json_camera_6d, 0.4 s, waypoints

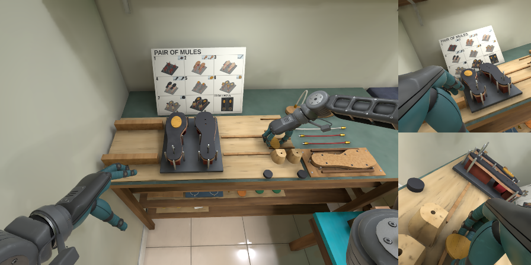R 317 41 767, -1 64 77, -100 3 -4, 39, tips 15 17 124, 24 71 126, 6 71 126, -10 40 64. L -166 149 416, 37 44 82, 2 87 -49, 96, tips 15 12 123, 21 -106 124, 4 -106 125, -13 -107 122. Head -46 50. Camera 1522, 0 -64 -77
{"right": {"position": [0.317, 0.041, 0.767], "rotation": [0.051, 0.766, -0.640, -0.999, 0.030, -0.043], "gripper": 0.039, "thumb": [0.015, 0.017, 0.124], "index": [0.024, 0.071, 0.126], "middle": [0.006, 0.071, 0.126], "ring": [-0.010, 0.040, 0.064]}, "left": {"position": [-0.166, 0.149, 0.416], "rotation": [0.928, -0.200, -0.313, 0.025, 0.873, -0.487], "gripper": 0.096, "thumb": [0.015, 0.012, 0.123], "index": [0.021, -0.106, 0.124], "middle": [0.004, -0.106, 0.125], "ring": [-0.013, -0.107, 0.122]}, "head": [-0.810, 0.877]}

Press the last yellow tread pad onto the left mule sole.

{"right": {"position": [0.306, 0.027, 0.753], "rotation": [0.051, 0.766, -0.640, -0.999, 0.030, -0.043], "gripper": 0.024, "thumb": [0.016, 0.026, 0.123], "index": [0.023, 0.067, 0.125], "middle": [0.006, 0.066, 0.124], "ring": [-0.010, 0.040, 0.061]}, "left": {"position": [-0.165, 0.149, 0.416], "rotation": [0.929, -0.201, -0.312, 0.025, 0.873, -0.487], "gripper": 0.096, "thumb": [0.015, 0.012, 0.123], "index": [0.021, -0.106, 0.124], "middle": [0.004, -0.106, 0.125], "ring": [-0.013, -0.107, 0.122]}, "head": [-0.808, 0.878]}
